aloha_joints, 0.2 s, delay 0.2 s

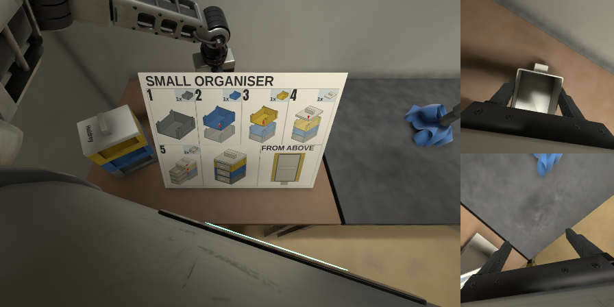R joints 109 69 -107 96 -85 88 39, 446 -388 1067, 5 -1 -100, -22 -98 0, 110. L joints 95 31 -118 81 -102 64 90, 568 221 942, 28 18 -94, 55 -83 0, 77. Torso joints 485. Base. Head 17 60. Camera 104 20 1340, 47 15 -87, 30 -96 0
[1.665, 0.544, -2.064, 1.414, -1.787, 1.113, 1.565, 0.70, 1.900, 1.212, -1.864, 1.681, -1.488, 1.535, 0.677, 1.00, 0.485, 0.000, 0.000, 0.000, 0.300, 1.051]

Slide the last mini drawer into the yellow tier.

[1.702, 0.583, -2.053, 1.455, -1.751, 1.246, 1.840, 0.61, 1.900, 1.212, -1.864, 1.681, -1.488, 1.535, 0.677, 1.00, 0.485, 0.000, 0.000, 0.000, 0.300, 1.051]
